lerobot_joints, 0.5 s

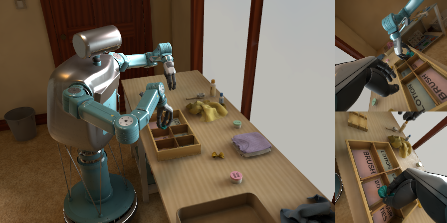R joints 93 29 -77 115 73 -83 31, 450 -45 122, -16 -23 -96, 57 77 -28, 12, tips 15 29 124, 21 52 125, 4 60 125. L joints 69 62 -33 129 94 -72 0, 451 181 232, 8 -15 -99, -49 85 -17, 18, tips 15 -31 124, 24 -63 125, 6 -64 126. Torso joints 182. Base. Camera 757 -1301 915, -19 85 -48, 98 20 -3
{"right_j1.pos": 93.2, "right_j2.pos": 28.6, "right_j3.pos": -77.5, "right_j4.pos": 115.3, "right_j5.pos": 73.2, "right_j6.pos": -83.0, "right_j7.pos": 31.1, "right_grip.pos": 13, "right_thumb_x.pos": 15.1, "right_thumb_y.pos": 28.6, "right_thumb_z.pos": 124.2, "right_index_x.pos": 20.7, "right_index_y.pos": 52.0, "right_index_z.pos": 125.1, "right_middle_x.pos": 3.8, "right_middle_y.pos": 59.8, "right_middle_z.pos": 124.8, "left_j1.pos": 69.1, "left_j2.pos": 62.3, "left_j3.pos": -32.8, "left_j4.pos": 128.8, "left_j5.pos": 93.6, "left_j6.pos": -72.3, "left_j7.pos": -0.4, "left_grip.pos": 19, "left_thumb_x.pos": 15.2, "left_thumb_y.pos": -30.7, "left_thumb_z.pos": 124.0, "left_index_x.pos": 23.5, "left_index_y.pos": -63.4, "left_index_z.pos": 125.1, "left_middle_x.pos": 5.9, "left_middle_y.pos": -63.6, "left_middle_z.pos": 125.8, "t1.pos": 181.7, "forward.pos": 0.0, "left.pos": 0.0, "turn_left.pos": 0.0}

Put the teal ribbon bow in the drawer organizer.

{"right_j1.pos": 90.1, "right_j2.pos": 30.0, "right_j3.pos": -79.6, "right_j4.pos": 117.9, "right_j5.pos": 71.0, "right_j6.pos": -82.0, "right_j7.pos": 30.8, "right_grip.pos": 0, "right_thumb_x.pos": 15.1, "right_thumb_y.pos": 37.7, "right_thumb_z.pos": 122.2, "right_index_x.pos": 20.7, "right_index_y.pos": 47.9, "right_index_z.pos": 123.0, "right_middle_x.pos": 4.0, "right_middle_y.pos": 56.1, "right_middle_z.pos": 123.4, "left_j1.pos": 69.1, "left_j2.pos": 62.3, "left_j3.pos": -32.9, "left_j4.pos": 128.9, "left_j5.pos": 93.6, "left_j6.pos": -72.3, "left_j7.pos": -0.3, "left_grip.pos": 18, "left_thumb_x.pos": 15.5, "left_thumb_y.pos": -30.3, "left_thumb_z.pos": 124.6, "left_index_x.pos": 23.5, "left_index_y.pos": -63.5, "left_index_z.pos": 125.1, "left_middle_x.pos": 5.9, "left_middle_y.pos": -63.5, "left_middle_z.pos": 125.8, "t1.pos": 181.6, "forward.pos": 0.0, "left.pos": 0.1, "turn_left.pos": 0.0}
